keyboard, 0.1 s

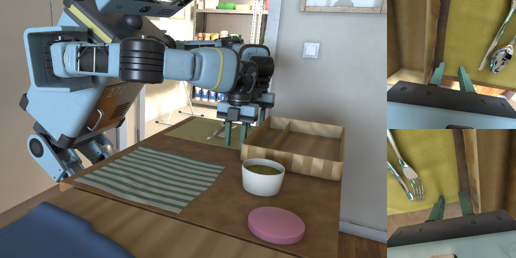R 139 315 911, 0 100 0, 90 0 -43, 33. L 233 315 1109, 0 100 0, -90 0 43, 33. Base. Camera 1129, 1 29 96, 100 -5 0

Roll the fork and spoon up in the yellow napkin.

R> a3 w1 x10 L> a3 w1 x10
